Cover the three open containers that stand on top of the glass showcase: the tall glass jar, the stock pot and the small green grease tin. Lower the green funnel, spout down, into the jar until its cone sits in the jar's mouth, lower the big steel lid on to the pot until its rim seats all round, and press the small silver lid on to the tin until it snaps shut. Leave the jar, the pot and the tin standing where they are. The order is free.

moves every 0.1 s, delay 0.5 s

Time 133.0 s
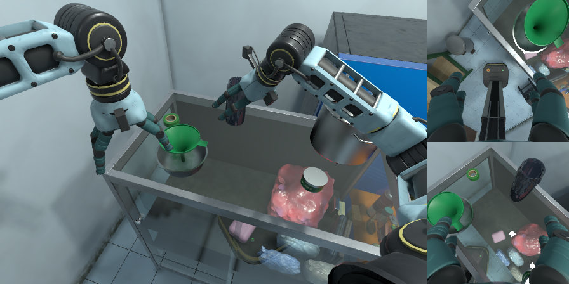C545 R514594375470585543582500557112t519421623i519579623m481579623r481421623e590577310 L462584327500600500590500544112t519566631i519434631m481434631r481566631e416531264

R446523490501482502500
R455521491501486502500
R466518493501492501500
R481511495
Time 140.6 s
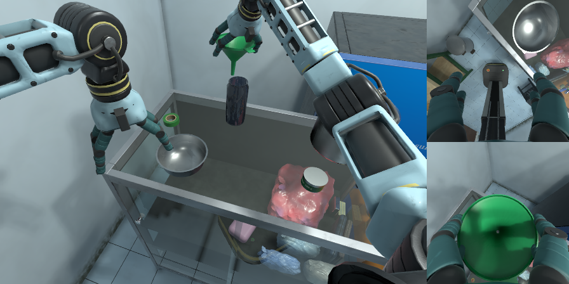C545 R521571419487582556598502520112t519436631i519564631m481560632r481440632e559560326 L462584326500600500590500544112t519566631i519434631m481434631r481566631e416531264

hold
hold
hold
R500500497
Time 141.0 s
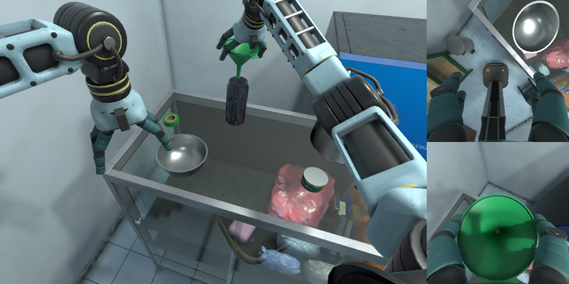C545 R523575422489581557598502517112t519436631i519564631m481560632r481440632e560561326 L462584326500600500590500544112t519566631i519434631m481434631r481566631e416531264

Rt500509503i500482505m500494502r500506502
hold
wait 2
R499508498
R499517498500500499500
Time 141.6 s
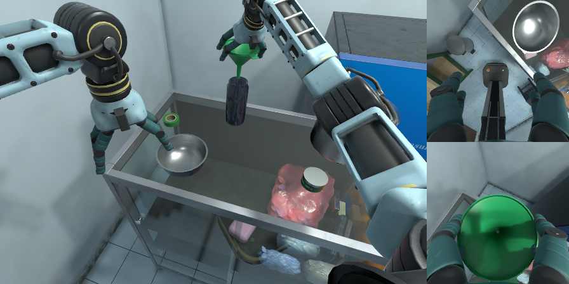C545 R524575422489581558598501517112t519436631i519564631m481560632r481440632e560561326 L462584326500600500590500544112t519566631i519434631m481434631r481566631e417531264

R499525498
R499528498500501498500
R499530498
R499530498
R499526498
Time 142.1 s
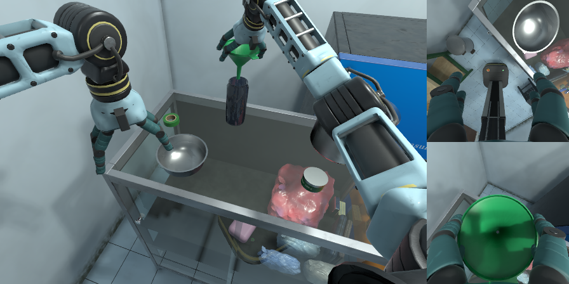C545 R523577422489581557598501517112t519436631i519564632m481561632r481439632e561562326 L462584326500600500590500544112t519566631i519434631m481434631r481566631e417531264

R499521497
R500514497
R500508497
R500504498
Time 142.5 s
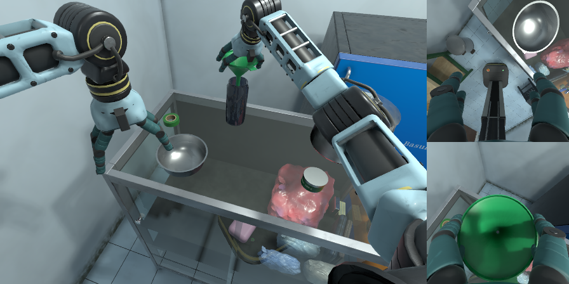C545 R523587422491581557599499516112t519436631i519564632m481561632r481439632e562567325 L462584326500600500590500544112t519566631i519434631m481434631r481566631e416531264

R500502498
R499501498
Re494502500
hold
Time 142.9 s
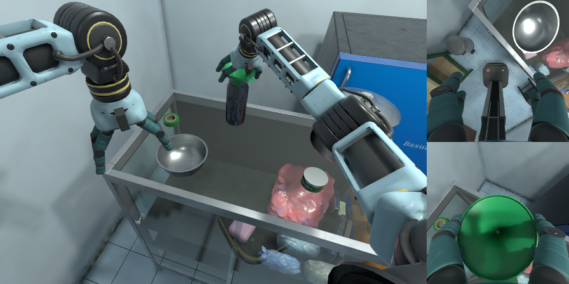C545 R523594422491581557599499516112t519436631i519564632m481561632r481439632e563570324 L462584326500600500590500544112t519566631i519434631m481434631r481566631e416531264

hold
hold
hold
Rt500505501i500491502m500497501r500504501
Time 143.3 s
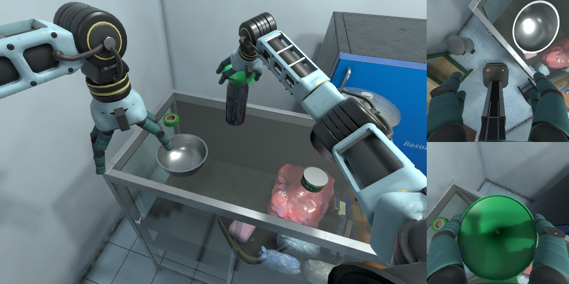C545 R523596422491581557599499516112t519436631i519564632m481561632r481439632e562570324 L462584326500600500590500544112t519566631i519434631m481434631r481566631e417531264

Rt499500500i500499500m500501500r500499500
Rt500498499i500502499m500502500r500498500
R500499498t500496498i500504498m500504499r500496499
Rt500490495i500510495m500511495r500489495
Rt500479487i500521487m500523486r500477486
R500499498501500500500t500483489i500517489
Rt500491494i500510493m500513492r500487492
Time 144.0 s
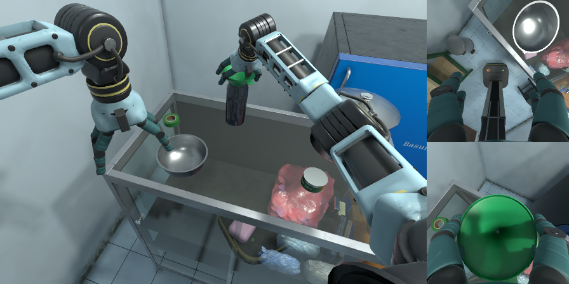C545 R523596422491581557599499516112t518435631i519565631m481562632r481438632e562571324 L462584326500600500590500544112t519566631i519434631m481434631r481566631e416531264

Rm500504497r500496497
hold
hold
hold
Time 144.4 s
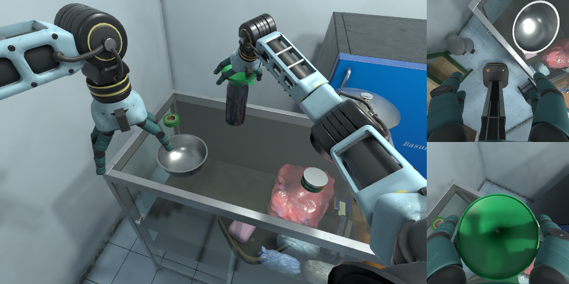C545 R523596422491581557599499516112t519420623i519579624m481577625r481423625e562571324 L462584326500600500590500544112t519566631i519434631m481434631r481566631e416531264

R500487493
R501473488
R502456483
R503446479
R503441476
R503442476
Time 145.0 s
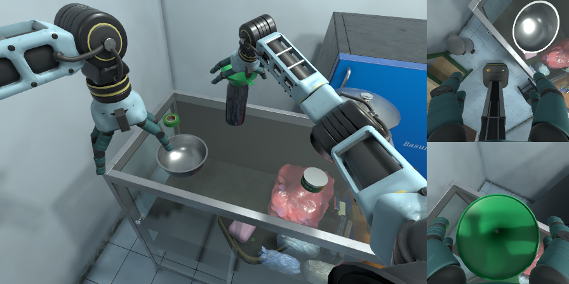C545 R523595422491581558599499516112t519416620i519583620m481584620r481416620e563571324 L462584326500600500590500544112t519566631i519434631m481434631r481566631e416531264

R503454479
R503468482
R501482488
hold
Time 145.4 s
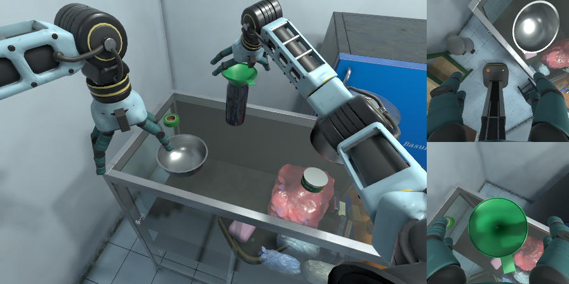C545 R524582417491581558599499516112t519416620i519583620m481584620r481416620e566567324 L462584326500600500590500544112t519566631i519434631m481434631r481566631e416531264

hold
hold
hold
hold
